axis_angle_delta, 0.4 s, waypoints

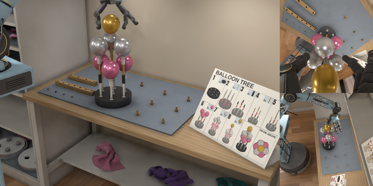R 749 47 404, -18 -18 -97, 69 -72 0, 105, tips 0 -65 176, 30 124 157, 0 63 178, -30 125 157. Camera -535 -1323 910, 67 61 -43, 68 -74 0

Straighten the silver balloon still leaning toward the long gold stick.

position: -0.7 0.3 -2.7; rotation: -0.63 0.59 0.51 11.5; gripper: 10.6; thumb: 0.0 0.0 0.0; index: 0.0 0.0 0.0; middle: 0.0 0.0 0.0; ring: 0.0 0.0 0.0
